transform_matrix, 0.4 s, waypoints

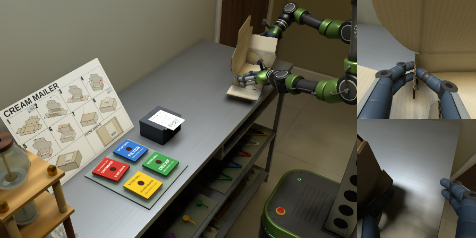R 532 -212 69, 60 31 -74, 42 -91 -4, 91, tips 0 -53 146, 12 53 147, -12 57 147. L 472 79 50, 93 8 -35, 9 -100 1, 0, tips 0 4 143, 12 -10 147, -12 -8 146. Base. Camera -122 1429 891, 46 -66 -59, -82 -57 0
right matrix: 0.684 0.420 0.596 0.532 0.291 -0.907 0.305 -0.212 0.669 -0.035 -0.742 0.069; gripper: 0.091; thumb: 0.000 -0.053 0.146; index: 0.012 0.053 0.147; middle: -0.012 0.057 0.147
left matrix: 0.348 0.087 0.933 0.472 0.037 -0.996 0.080 0.079 0.937 0.007 -0.350 0.050; gripper: 0.000; thumb: 0.000 0.004 0.143; index: 0.012 -0.010 0.147; middle: -0.012 -0.008 0.146
base: 0.000 0.000 0.000

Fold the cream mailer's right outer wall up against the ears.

right matrix: 0.722 0.351 0.597 0.520 0.180 -0.928 0.327 -0.171 0.668 -0.129 -0.733 0.088; gripper: 0.080; thumb: 0.000 -0.047 0.146; index: 0.012 0.045 0.147; middle: -0.012 0.052 0.147
left matrix: 0.346 0.105 0.932 0.475 0.054 -0.994 0.092 0.086 0.937 0.019 -0.350 0.042; thumb: 0.000 -0.019 0.128; index: 0.012 0.014 0.135; middle: -0.012 0.013 0.135
